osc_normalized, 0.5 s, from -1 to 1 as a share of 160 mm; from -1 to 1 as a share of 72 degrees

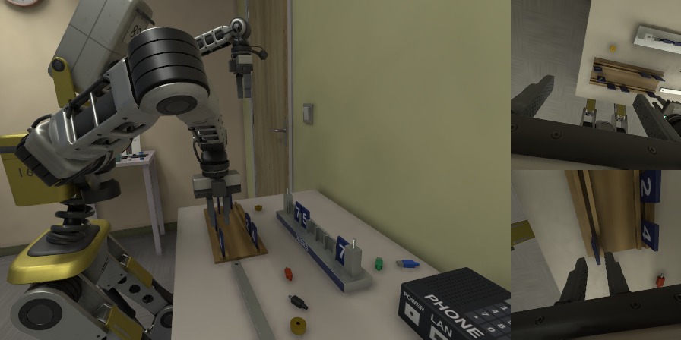R 331 -141 103, 0 0 -100, 100 4 0, 25. L 480 180 411, 0 0 -100, 0 -100 0, 110. Base. Camera 278 -754 392, 23 94 -26, 97 -25 -4

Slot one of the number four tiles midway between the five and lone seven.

[0.004, 0.003, -0.156, -0.001, -0.001, 0.007, 0.55, 0.000, 0.000, 0.000, 0.000, 0.000, 0.000, -1.00, 0.000, 0.000, 0.000]
